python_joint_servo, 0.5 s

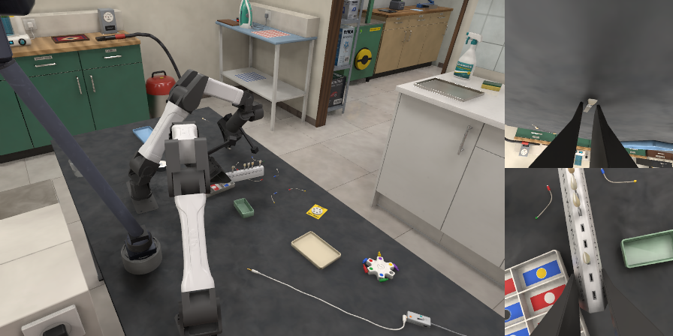R joints 75 48 56 67 120 -106, 315 161 86, 53 0 -85, -3 -100 -2, 27. L joints -14 41 76 66 130 95, 459 480 13, -20 62 -76, -95 -30 0, 13. Camera -62 -728 727, 40 75 -53, 89 -45 3
right.servo_j([1.301, 0.837, 0.977, 1.165, 2.103, -1.852])
right.gripper.move(0.027)
left.servo_j([-0.246, 0.723, 1.319, 1.154, 2.276, 1.652])
left.gripper.move(0.013)

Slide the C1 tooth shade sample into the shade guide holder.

right.gripper.move(0.022)
left.servo_j([-0.245, 0.723, 1.319, 1.152, 2.277, 1.652])
left.gripper.move(0.003)
